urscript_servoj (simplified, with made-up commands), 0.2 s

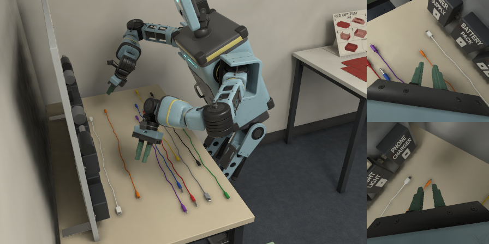R joints 121 52 -108 124 -127 91 -64, 501 -297 134, 45 -36 -82, -64 -77 -2, 22. L joints 116 58 -104 124 -129 90 -71, 499 327 130, 44 36 -82, 63 -78 0, 22. Torso joints 427. Base. Camera 720 1458 1007, -28 -80 -53, -94 35 -3
right: servoj([2.1050, 0.9063, -1.8871, 2.1598, -2.2156, 1.5803, -1.1214])
right: rq_move(203)
left: servoj([2.0274, 1.0058, -1.8069, 2.1651, -2.2589, 1.5756, -1.2366])
left: rq_move(203)
set_torso([0.427])
set_base([0.000, 0.000, 0.0000])

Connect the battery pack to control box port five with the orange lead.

right: servoj([2.0946, 0.8193, -1.8916, 2.0452, -2.1514, 1.6468, -0.9661])
left: servoj([2.0226, 0.9404, -1.8150, 2.0549, -2.2122, 1.6388, -1.0953])
set_torso([0.426])
